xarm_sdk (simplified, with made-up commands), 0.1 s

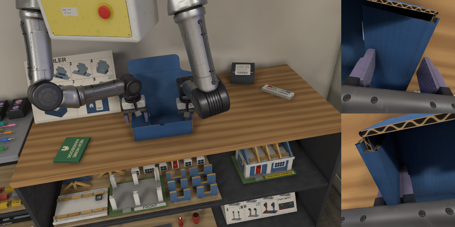R 230 -182 27, 0 0 -100, -39 92 -1, 9. L 140 27 65, 1 0 -100, -39 92 0, 70. Base. Camera -807 -489 824, 77 29 -58, 29 -95 -9
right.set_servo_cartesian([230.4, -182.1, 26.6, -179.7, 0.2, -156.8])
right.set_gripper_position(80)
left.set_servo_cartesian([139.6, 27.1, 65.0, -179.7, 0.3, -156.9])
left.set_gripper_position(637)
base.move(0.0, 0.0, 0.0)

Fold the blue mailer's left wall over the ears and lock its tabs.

right.set_servo_cartesian([229.3, -181.5, 16.7, -179.8, 0.1, -156.8])
right.set_gripper_position(0)
left.set_servo_cartesian([139.1, 28.9, 63.8, -180.0, 0.3, -156.9])
